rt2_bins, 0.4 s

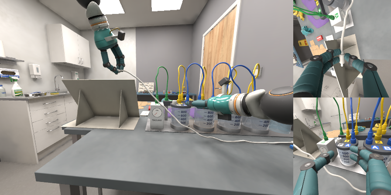R 640 -74 159, 83 53 -18, 52 -85 -10, 39, tips 0 -29 146, 12 27 147, -12 28 147. L 598 249 304, 52 -9 -85, -83 19 -52, 6, tips 0 13 145, 12 -10 146, -12 -12 146. Base. Camera 198 22 244, 96 24 -14, 24 -97 0

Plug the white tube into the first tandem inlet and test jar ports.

0 119 146 121 128 132 131 176 128 128 128 128 128 128 128 128 128 137 123 212 123 67 128 255 128 128 128 128 128 128 128 128 128 128 128 128
